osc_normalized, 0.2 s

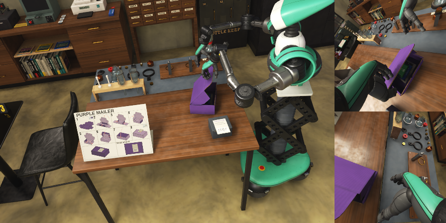R 508 -197 993, -41 27 -87, 88 -15 -46, 96, tips 15 -12 123, 21 105 124, 4 106 125, -13 107 122, -28 101 104. L 445 47 1054, -21 10 -97, -88 42 23, 31, tips 14 -24 124, 21 -70 126, 4 -70 125, -13 -70 122, -27 -72 109. Base. Camera 373 1442 2069, 20 -71 -67, -98 -16 -12

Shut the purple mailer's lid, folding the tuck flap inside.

[0.204, 0.160, -0.065, 0.170, 0.167, 0.098, -1.00, 0.000, 0.000, 0.000, 0.000, 0.000, 0.000, 0.000, 0.000, 0.000, 0.000, 0.000, 0.000, 0.000, 0.000, 0.000, -0.156, -0.121, -0.130, -0.023, -0.026, 0.000, 0.36, 0.000, 0.000, 0.000, 0.000, 0.000, 0.000, 0.000, 0.000, 0.000, 0.000, 0.000, 0.000, 0.000, 0.000, 0.000, 0.000, 0.000, 0.000]
